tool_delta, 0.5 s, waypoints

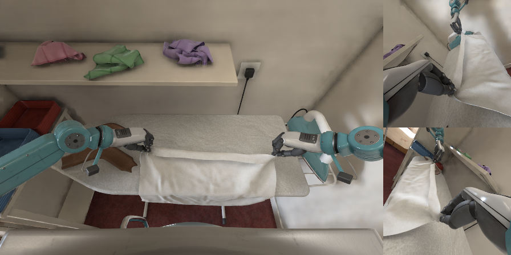R 286 518 268, -21 97 12, -83 -24 50, 0, tips 15 38 123, 21 49 125, 6 40 121. L -154 517 282, 22 97 11, -86 24 -45, 0, tips 13 -42 125, 22 -49 125, 5 -53 126. Base. Head 0 54. Camera 1516, 0 81 58, 100 0 0

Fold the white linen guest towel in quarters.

R465518510502497509500t504527486i497478488m499498498 L464481511498497490500t505464483i496523488m500511494 B500500500
